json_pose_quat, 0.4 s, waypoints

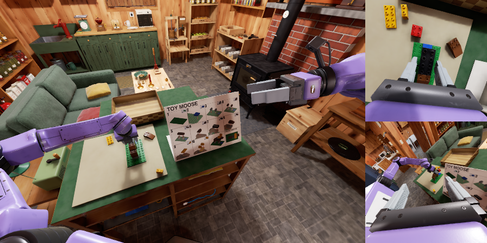R 489 -105 1314, -1 94 -33, 95 -10 -30, 94. L 509 382 942, 26 18 -95, 56 -83 0, 46. Base. Camera 129 17 1521, 70 15 -70, 21 -98 0
{"right": {"position": [0.489, -0.105, 1.314], "rotation": [0.470, -0.660, -0.480, -0.336], "gripper": 0.094}, "left": {"position": [0.509, 0.382, 0.942], "rotation": [0.048, -0.945, -0.286, -0.152], "gripper": 0.046}, "base": [0.000, 0.000, 0.000]}

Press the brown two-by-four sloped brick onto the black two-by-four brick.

{"right": {"position": [0.490, -0.105, 1.314]}, "left": {"position": [0.520, 0.379, 0.974], "rotation": [0.057, -0.975, -0.171, -0.132]}}
